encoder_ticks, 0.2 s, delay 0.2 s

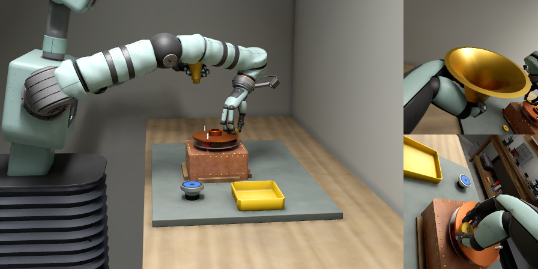R joints 124 19 -131 42 -97 145 -71, 572 -122 981, 0 0 -100, -74 -68 0, 17, tips 16 24 104, 20 53 105, 5 55 104. L joints 17 75 14 106 140 -57 50, 500 305 1077, 0 -95 -31, -100 0 0, 28, tips 13 -19 104, 20 -58 105, 5 -60 105. Torso joints 187. Base. Camera 349 -1661 1363, 8 97 -25, 100 -9 -1
3454,2267,561,2522,945,3697,1236,17,16,24,104,20,53,105,5,55,104,2236,2897,2205,3259,3642,1404,2621,28,13,-19,104,20,-58,105,5,-60,105,187,0,0,2048

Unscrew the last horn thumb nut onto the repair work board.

3547,2406,672,2933,836,3318,1179,2,11,42,98,19,49,103,5,50,102,2234,2900,2206,3264,3639,1407,2624,13,13,-32,101,20,-51,104,5,-54,103,187,0,0,2048
